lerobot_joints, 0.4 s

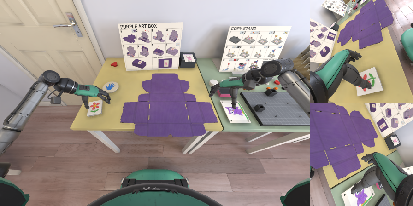R joints 23 58 -9 107 68 -82 -15, 469 -332 870, -17 -12 -98, 80 57 -21, 96, tips 15 -12 123, 21 106 124, 4 106 125, -13 107 122, -28 104 102. L joints 24 47 -9 92 80 -83 -59, 484 312 812, -1 2 -100, -38 93 2, 94, tips 15 8 124, 21 -101 125, 4 -101 125, -13 -102 122, -28 -101 104. Torso joints 235. Base. Head 0 45. Camera 138 0 1278, 61 0 -80, 0 -100 0
{"right_j1.pos": 22.9, "right_j2.pos": 57.7, "right_j3.pos": -9.1, "right_j4.pos": 107.1, "right_j5.pos": 68.4, "right_j6.pos": -82.0, "right_j7.pos": -15.1, "right_grip.pos": 100, "right_thumb_x.pos": 15.0, "right_thumb_y.pos": -12.1, "right_thumb_z.pos": 123.1, "right_index_x.pos": 21.1, "right_index_y.pos": 105.7, "right_index_z.pos": 124.2, "right_middle_x.pos": 4.0, "right_middle_y.pos": 106.4, "right_middle_z.pos": 125.3, "right_ring_x.pos": -12.5, "right_ring_y.pos": 106.7, "right_ring_z.pos": 121.6, "right_little_x.pos": -28.2, "right_little_y.pos": 104.4, "right_little_z.pos": 102.2, "left_j1.pos": 24.4, "left_j2.pos": 47.1, "left_j3.pos": -9.3, "left_j4.pos": 91.6, "left_j5.pos": 79.6, "left_j6.pos": -82.6, "left_j7.pos": -59.2, "left_grip.pos": 98, "left_thumb_x.pos": 15.1, "left_thumb_y.pos": 7.5, "left_thumb_z.pos": 124.1, "left_index_x.pos": 21.2, "left_index_y.pos": -101.2, "left_index_z.pos": 125.4, "left_middle_x.pos": 3.9, "left_middle_y.pos": -101.4, "left_middle_z.pos": 125.1, "left_ring_x.pos": -12.7, "left_ring_y.pos": -101.9, "left_ring_z.pos": 121.9, "left_little_x.pos": -27.8, "left_little_y.pos": -100.8, "left_little_z.pos": 104.2, "t1.pos": 235.2, "forward.pos": 0.0, "left.pos": 0.0, "turn_left.pos": 0.0, "pan.pos": 0.1, "tilt.pos": 45.0}

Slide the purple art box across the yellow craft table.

{"right_j1.pos": 22.9, "right_j2.pos": 57.7, "right_j3.pos": -9.0, "right_j4.pos": 107.1, "right_j5.pos": 68.4, "right_j6.pos": -81.9, "right_j7.pos": -15.1, "right_grip.pos": 100, "right_thumb_x.pos": 14.9, "right_thumb_y.pos": -12.0, "right_thumb_z.pos": 123.1, "right_index_x.pos": 21.1, "right_index_y.pos": 105.6, "right_index_z.pos": 124.3, "right_middle_x.pos": 3.9, "right_middle_y.pos": 106.3, "right_middle_z.pos": 125.3, "right_ring_x.pos": -12.6, "right_ring_y.pos": 106.7, "right_ring_z.pos": 121.6, "right_little_x.pos": -28.2, "right_little_y.pos": 104.3, "right_little_z.pos": 102.2, "left_j1.pos": 23.9, "left_j2.pos": 44.5, "left_j3.pos": -14.7, "left_j4.pos": 104.7, "left_j5.pos": 64.8, "left_j6.pos": -79.3, "left_j7.pos": -29.8, "left_grip.pos": 98, "left_thumb_x.pos": 15.1, "left_thumb_y.pos": 8.4, "left_thumb_z.pos": 124.0, "left_index_x.pos": 21.2, "left_index_y.pos": -101.5, "left_index_z.pos": 125.3, "left_middle_x.pos": 3.9, "left_middle_y.pos": -101.6, "left_middle_z.pos": 125.1, "left_ring_x.pos": -12.6, "left_ring_y.pos": -102.1, "left_ring_z.pos": 121.9, "left_little_x.pos": -28.3, "left_little_y.pos": -100.6, "left_little_z.pos": 104.7, "t1.pos": 235.2, "forward.pos": 0.1, "left.pos": 0.0, "turn_left.pos": 0.0, "pan.pos": 0.1, "tilt.pos": 45.0}
